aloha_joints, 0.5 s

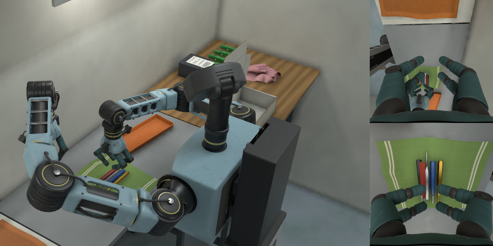R joints 79 26 -78 102 -98 99 76, 435 -47 60, 0 0 -100, -100 3 0, 16, tips 19 -16 109, 19 16 109, -19 15 109, -19 -16 109. L joints 116 40 -96 88 -70 102 47, 492 187 230, 0 0 -100, 100 -3 0, 27, tips 19 22 131, 19 -22 131, -19 -22 131, -19 22 131. Torso joints 574. Base. Camera -365 991 1162, 38 -73 -57, -86 -50 7
[2.032, 0.705, -1.676, 1.538, -1.221, 1.774, 0.825, 0.24, 0.019, 0.022, 0.131, 0.019, -0.022, 0.131, -0.019, -0.022, 0.131, -0.019, 0.022, 0.131, 1.387, 0.451, -1.370, 1.780, -1.708, 1.722, 1.328, 0.14, 0.019, -0.016, 0.109, 0.019, 0.016, 0.109, -0.019, 0.015, 0.109, -0.019, -0.016, 0.109, 0.574, 0.000, 0.000, 0.000]

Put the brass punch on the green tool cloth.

[2.032, 0.705, -1.676, 1.538, -1.221, 1.774, 0.825, 0.25, 0.019, 0.021, 0.131, 0.019, -0.022, 0.131, -0.019, -0.022, 0.131, -0.019, 0.022, 0.131, 1.389, 0.448, -1.370, 1.771, -1.711, 1.721, 1.322, 0.40, 0.019, -0.036, 0.127, 0.019, 0.037, 0.128, -0.019, 0.037, 0.128, -0.019, -0.037, 0.128, 0.574, 0.000, 0.000, 0.000]
